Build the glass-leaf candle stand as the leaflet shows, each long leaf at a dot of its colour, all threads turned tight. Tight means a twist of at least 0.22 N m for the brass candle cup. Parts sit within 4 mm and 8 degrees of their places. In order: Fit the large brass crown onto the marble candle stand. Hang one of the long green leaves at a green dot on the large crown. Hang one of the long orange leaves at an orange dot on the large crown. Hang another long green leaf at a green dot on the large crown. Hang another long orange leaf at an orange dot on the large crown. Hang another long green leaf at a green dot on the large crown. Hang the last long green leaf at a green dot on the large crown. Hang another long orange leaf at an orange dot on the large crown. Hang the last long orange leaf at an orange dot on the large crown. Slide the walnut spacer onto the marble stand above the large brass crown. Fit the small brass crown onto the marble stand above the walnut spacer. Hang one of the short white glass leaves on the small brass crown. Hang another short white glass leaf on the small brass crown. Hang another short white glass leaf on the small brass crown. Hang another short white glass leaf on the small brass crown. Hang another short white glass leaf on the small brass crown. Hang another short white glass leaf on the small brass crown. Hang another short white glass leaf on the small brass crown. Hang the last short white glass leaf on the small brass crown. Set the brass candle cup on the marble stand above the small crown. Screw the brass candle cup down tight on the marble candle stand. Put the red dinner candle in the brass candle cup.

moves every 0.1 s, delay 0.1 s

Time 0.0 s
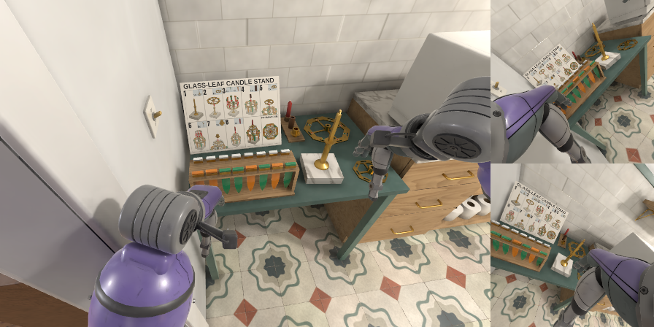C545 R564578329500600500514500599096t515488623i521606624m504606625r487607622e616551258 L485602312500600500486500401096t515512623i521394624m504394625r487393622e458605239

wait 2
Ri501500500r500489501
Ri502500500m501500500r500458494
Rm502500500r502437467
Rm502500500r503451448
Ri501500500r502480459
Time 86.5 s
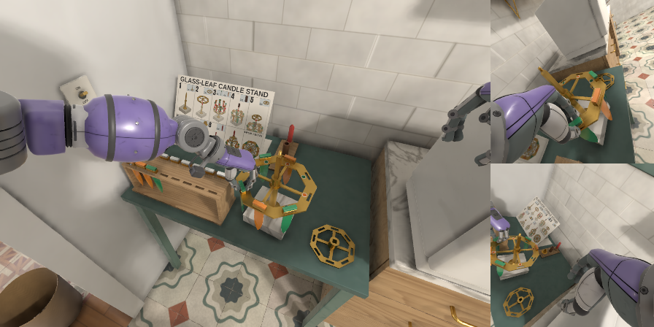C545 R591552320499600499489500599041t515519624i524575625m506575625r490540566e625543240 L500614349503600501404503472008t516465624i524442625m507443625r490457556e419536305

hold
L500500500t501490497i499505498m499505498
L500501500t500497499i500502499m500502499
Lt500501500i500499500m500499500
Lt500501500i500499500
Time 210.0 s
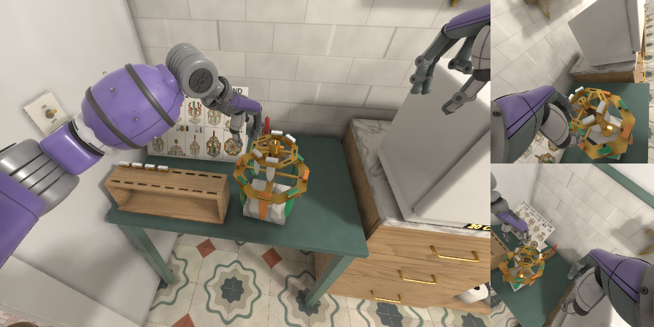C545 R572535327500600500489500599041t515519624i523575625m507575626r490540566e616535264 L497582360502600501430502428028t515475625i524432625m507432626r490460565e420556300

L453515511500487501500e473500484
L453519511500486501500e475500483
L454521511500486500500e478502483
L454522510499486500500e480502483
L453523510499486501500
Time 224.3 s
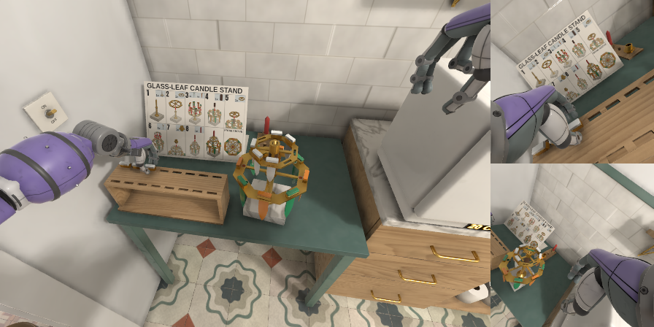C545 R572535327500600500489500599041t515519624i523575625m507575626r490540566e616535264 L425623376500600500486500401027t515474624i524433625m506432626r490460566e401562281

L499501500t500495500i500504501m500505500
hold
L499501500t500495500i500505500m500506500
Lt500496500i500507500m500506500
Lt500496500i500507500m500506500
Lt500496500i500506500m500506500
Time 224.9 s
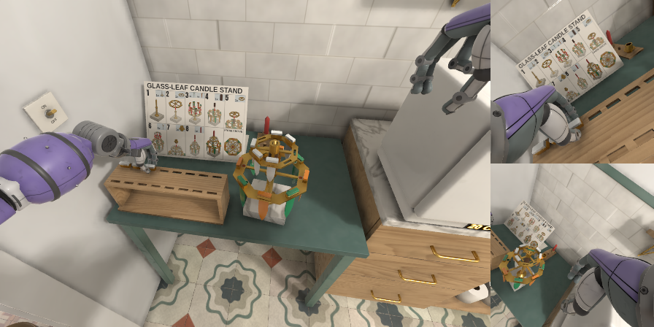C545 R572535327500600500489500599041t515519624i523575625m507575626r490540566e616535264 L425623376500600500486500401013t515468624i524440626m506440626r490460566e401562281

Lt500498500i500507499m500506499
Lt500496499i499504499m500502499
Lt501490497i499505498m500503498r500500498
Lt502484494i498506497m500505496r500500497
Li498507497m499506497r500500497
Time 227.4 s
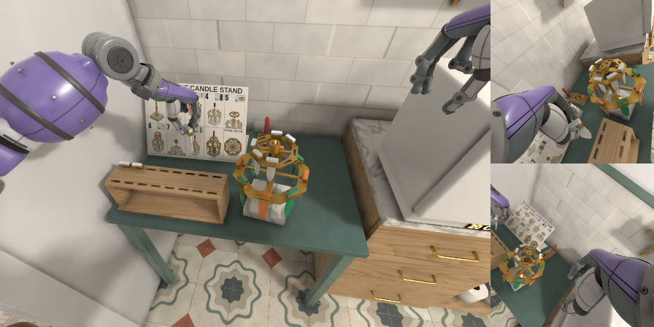C545 R572535327500600500489500599041t515519624i523575625m507575626r490540566e616535264 L472576365499600500423500436007t515466624i524444626m506444626r490458556e410550296

L542482491499518499500
L542483491499518500500
L542483490500518500500
L543486490500518500500
L543491490500518500500
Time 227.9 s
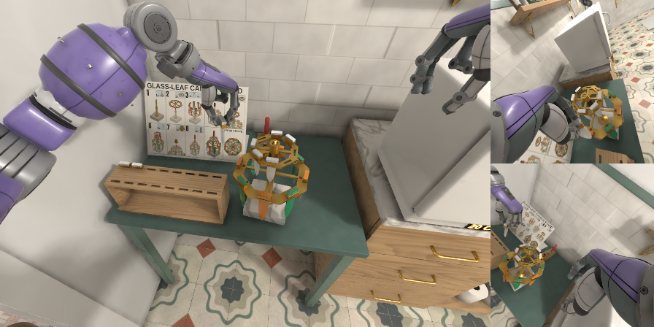C545 R572535327500600500489500599041t515519624i523575625m507575626r490540566e616535264 L496567360499600500406499466007t515466624i524444626m506444626r490458556e425547306

L544495489500518500500
L543498490500517499500
L545499492500518499500
L543500495500518500500
L542501502500518500500
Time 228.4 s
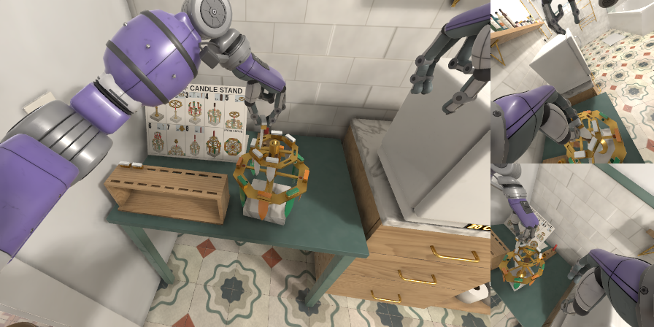C545 R572535327500600500489500599041t515519624i523575625m507575626r490540566e616535264 L517565355500600500400500497007t515466624i524444626m506443626r490458556e446544312

L539502510500517500500t503485495m500508496r500499500
L530505515500515500500
L523508515501513500500
L513511510501508500500
L506512505501505500500
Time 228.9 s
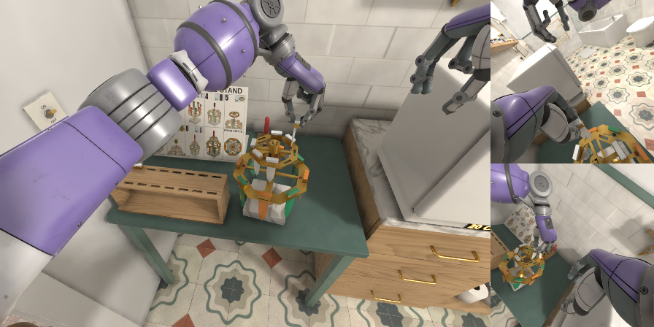C545 R572535327500600500489500599041t515519624i523575625m507575626r490540566e616535264 L534568361500600499403500525007t516466624i524444626m507444625r490457556e472533312

L501509503e507494499
L500506502e500496500
Le498499501
hold
hold
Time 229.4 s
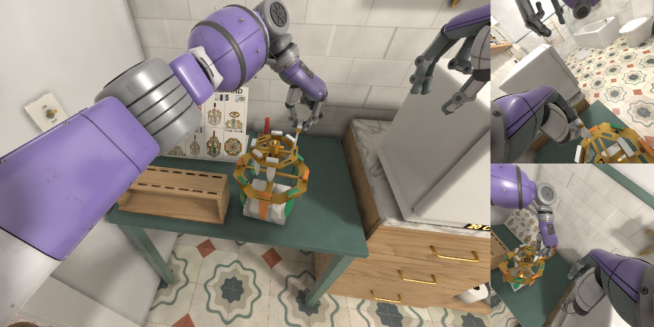C545 R572535327500600500489500599041t515519624i523575625m507575626r490540566e616535264 L535572362500600500404500528007t516466624i524444626m507444625r490457556e474532312

hold
L500500500500498499500
L501501501499496499500
L501503502499494498500
L501503502499493498500
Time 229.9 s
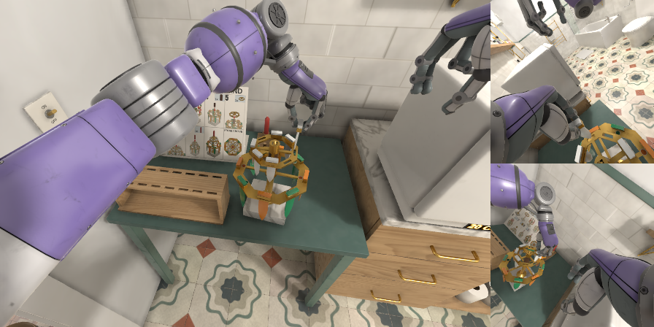C545 R572535327500600500489500599041t515519624i523575625m507575626r490540566e616535264 L536572362501600499403501524007t516466624i524444626m507444625r490457556e471534312

L500504501500495498500
L500504501500497499500
L500506500499498499500
L501505500
L501504500500500500500
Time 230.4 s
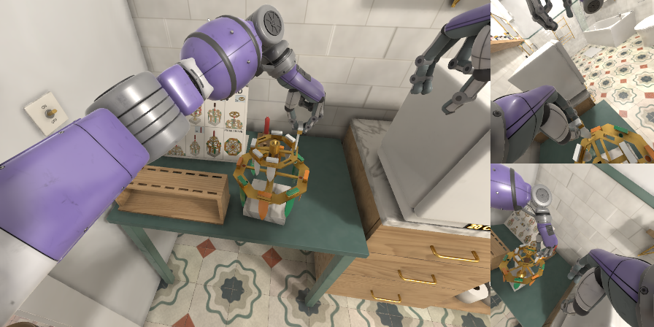C545 R572535327500600500489500599041t515519624i523575625m507575626r490540566e616535264 L536575363504600498401504517007t516466624i524444626m507444625r490457556e469537313

L500503500
hold
hold
hold
L500502500
L501506500
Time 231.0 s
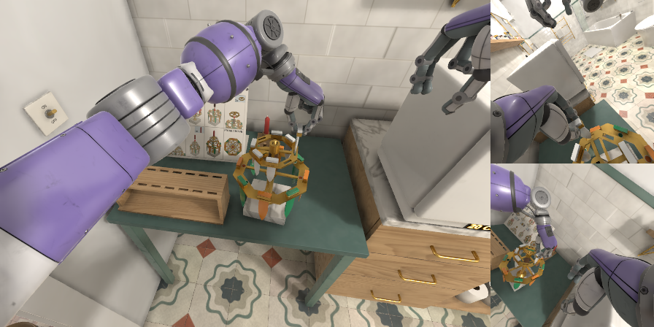C545 R572535327500600500489500599041t515519624i523575625m507575626r490540566e616535264 L536576363503600499402504517007t516466624i524444626m507444625r490457556e469538312

L501513499
L500520499501499500500
L499525500
L500526501
L500522501
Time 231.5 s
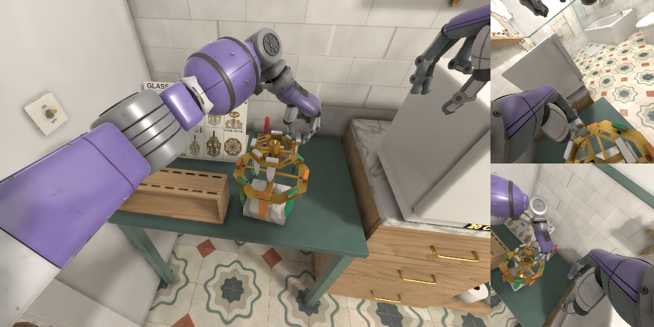C545 R572535327500600500489500599041t515519624i523575625m507575626r490540566e616535264 L536585363503600500401503516007t516466624i524444626m507444625r490457556e469543311

L501516501
L501509501
L500504501
hold
L500501500
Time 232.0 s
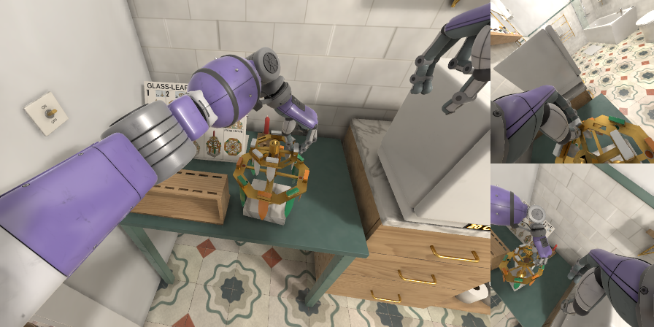C545 R572535327500600500489500599041t515519624i523575625m507575626r490540566e616535264 L536592363503600500401503516007t516466624i524444626m507444625r490457556e470545311

hold
hold
Lt501489497i499506498m499505498
L500501501t500496499i500502499m500502499
Lt500501500i500499500m500499500
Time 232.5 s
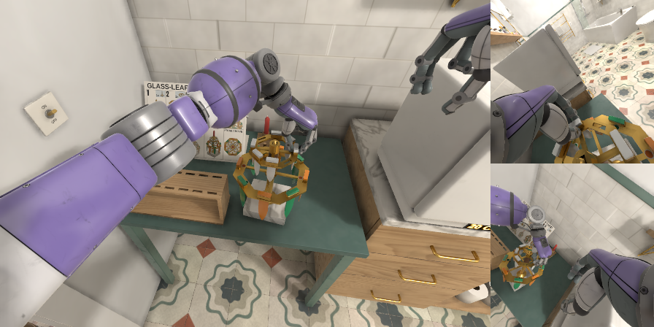C545 R572535327500600500489500599041t515519624i523575625m507575626r490540566e616535264 L536592363503600500401503516008t516466624i524444626m507444626r490457556e470545311

Lt500501500m500499500
Lt500502500i499498500m500498500
L500500500t500502500i500498500m500498500
L500496500t500506500i500493500m500493500r500501502
L499491500t499509500i500490500m500491500r500501505
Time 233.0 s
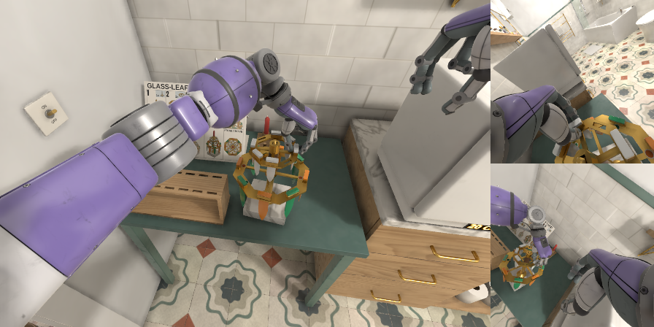C545 R572535327500600500489500599041t515519624i523575625m507575626r490540566e616535264 L536591363503600500401503516016t516470624i524439626m507439626r490457556e470545311

L498482500500499500500t499505500i500492499r500503506
L494477501500498500500t499501500i500496499r500502506
L485478502500495500500i500499500r500501505
L475483503499490500500e464501504
L463490504499486500500r500500502e452505502
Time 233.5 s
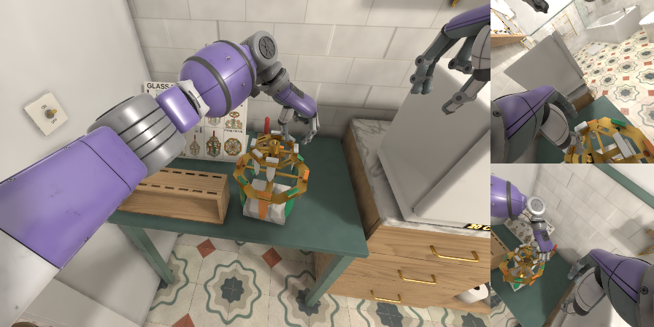C545 R572535327500600500489500599041t515519624i523575625m507575626r490540566e616535264 L531582364503600500401503510028t515474624i524431626m507432626r490460564e459543312

L455496506500484500500
L449500506499482500500
L449501506499482500500
L450504507499482500500
L452507506499482500500
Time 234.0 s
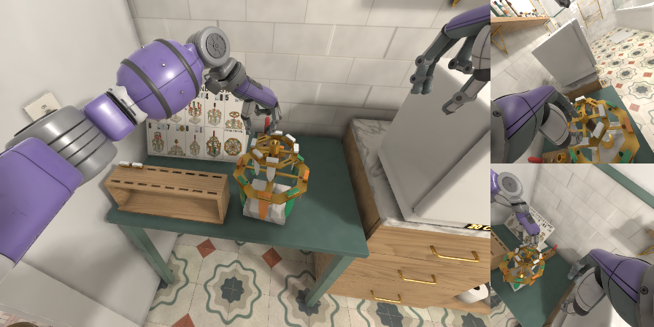C545 R572535327500600500489500599041t515519624i523575625m507575626r490540566e616535264 L506580367503600500402503478028t515474624i524432626m507432626r490460566e433548308

L451510506500482501500
L451513506500482501500
L451515506499482500500e466502482
L452515506499482500500
L451516506500481501500
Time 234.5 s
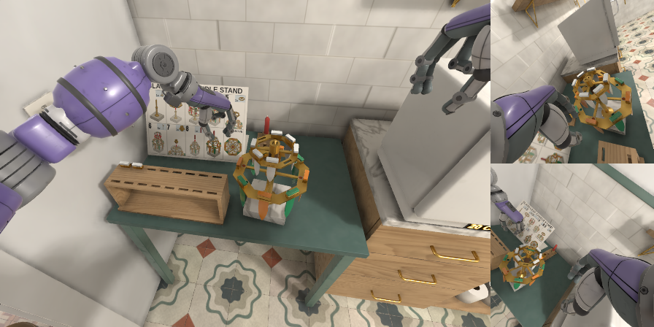C545 R572535327500600500489500599041t515519624i523575625m507575626r490540566e616535264 L479587370502600500416502446028t515474624i524432626m507432626r490460566e413551298

L451516506500481501500
L452516506500482501500
L452517506500482501500
L451517506500482500500
L451517506500481500500
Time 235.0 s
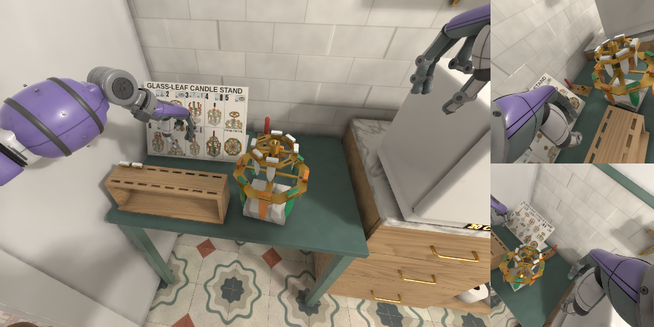C545 R572535327500600500489500599041t515519624i523575625m507575626r490540566e616535264 L452596373501600500440501420028t515474624i524432626m507432626r490460566e402552288

L452516506499481501500
L450517507499481501500e489497489
L451517506500482501500e491497491
L455517506500483501500e494500493
L462520505500485501500
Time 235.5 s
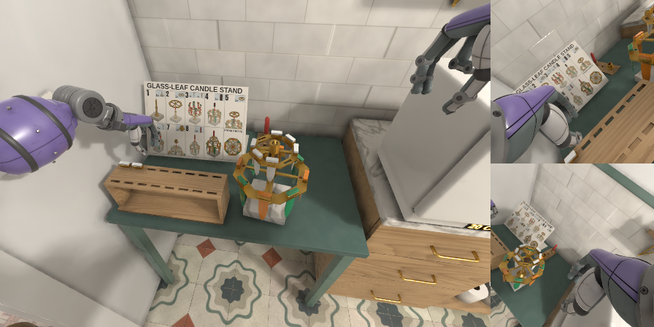C545 R572534327500600500489500599041t515519624i523575625m507575626r490540566e616535264 L425605376501600500471500404028t515474624i524432626m507432626r490460566e397551282

L472525503500489501500
L483526502501494500500
L492528501500497500500
L497523500
L500519500
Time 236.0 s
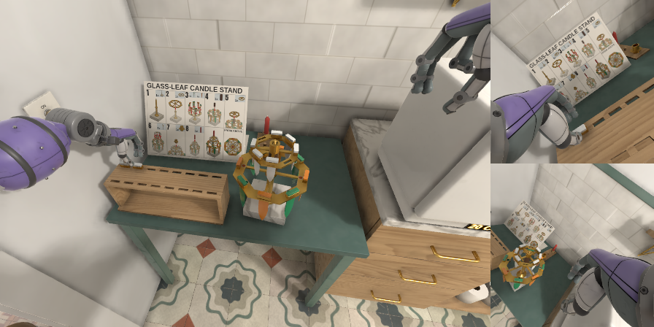C545 R572534327500600500489500599041t515519624i523575625m507575626r490540566e616535264 L414618377501600499486499401028t515474624i524432626m507432626r490460566e399556282

L500512500
L500507500
hold
hold
hold
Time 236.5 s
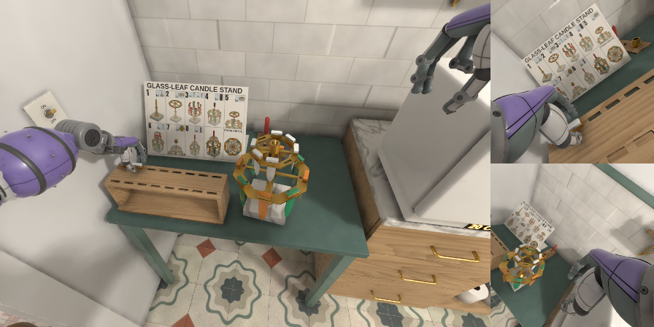C545 R572534327500600500489500599041t515519624i523575625m507575626r490540566e616535264 L414623377500600499486499401028t515474624i524432626m507432626r490460566e400557282

L500500500501500501500t500495500i500506500m499505500
Lt500495499i499503499m499503499
Lt500498500i500503500m500503500
L500500500500499500500t500496500i500505500m500506500
Lt500497500m500505500
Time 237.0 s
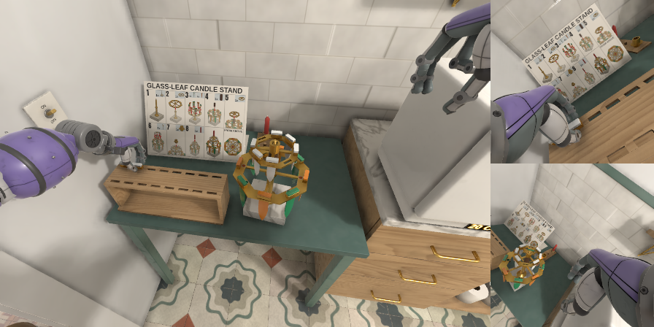C545 R572534327500600500489500599041t515519624i523575625m507575626r490540566e616535264 L414623377499600500486500401020t515470624i524436626m506436626r490460566e399557282

Lt500496500i500506499m500506499
Lt500496500i500506500m500506500
Li500505500m500505500
Lt500498499i499500499m500501499
Lt501492497i499502498m500502497r500500499
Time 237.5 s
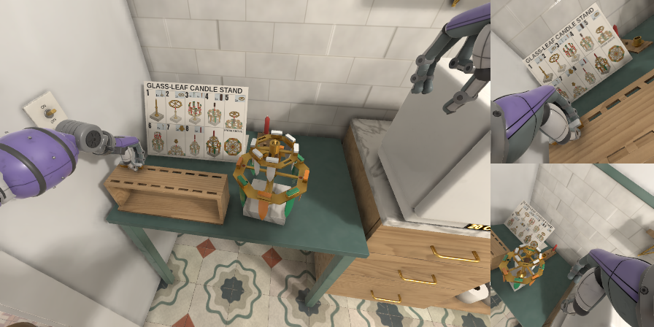C545 R572534327500600500489500599041t515519624i523575625m507575626r490540566e616535264 L414623377499600500487500401009t515467625i524443626m506443626r490460566e399557282

Lt501487496i499504498m500505497r500500497
Lt501486496i499506498m499506497
L500496500r500500497
L500491500i499507498m499507497r500500497
L500481500
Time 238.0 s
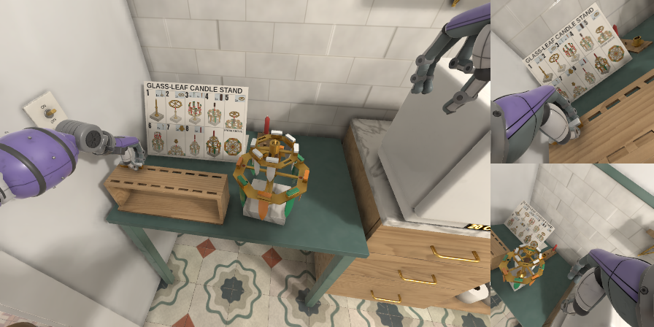C545 R572534327500600500489500599041t515519624i523575625m507575626r490540566e616535264 L414622377499600500486500401008t515465624i524442625m506443625r490460562e399557282

L500472500r500500497
L501461500
L504455500r500499497
L511458499500498500500
L521461500500495500500e498486504
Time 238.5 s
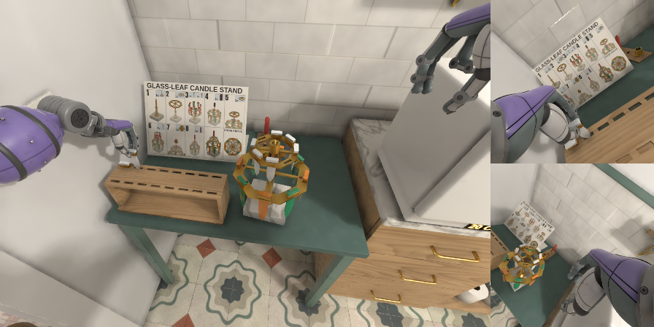C545 R572534327500600500489500599041t515519624i523575625m507575626r490540566e616535264 L415603377499600501487501401008t515465624i524443625m506443625r490459558e395550281

L533469500500493500500r500499499
L543475500500492500500
L548480500499492500500
L550480500500491500500
L549481499500491500500
